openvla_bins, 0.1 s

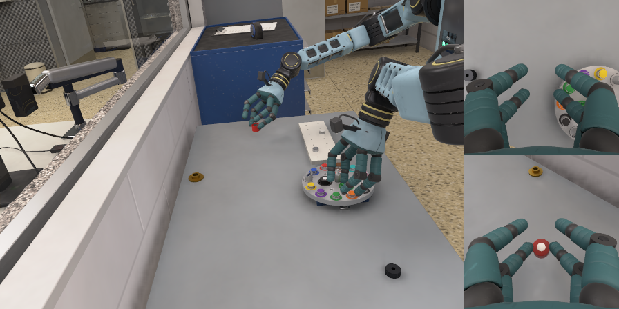R 69 -109 1165, -54 82 -18, -66 -28 69, 32, tips 19 -24 131, 19 24 131, -19 18 134, -19 -19 134. L 232 57 762, -29 90 32, -32 -41 86, 32, tips 18 24 131, 19 -25 131, -19 -24 131, -19 25 131. Base. Camera 531, -11 -88 -46

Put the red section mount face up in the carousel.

138 133 113 128 123 124 73 128 128 128 128 128 128 128 128 128 128 128 128 128 128 128 128 128 128 73 128 128 128 128 128 128 128 128 128 128 128 128 128 128 128
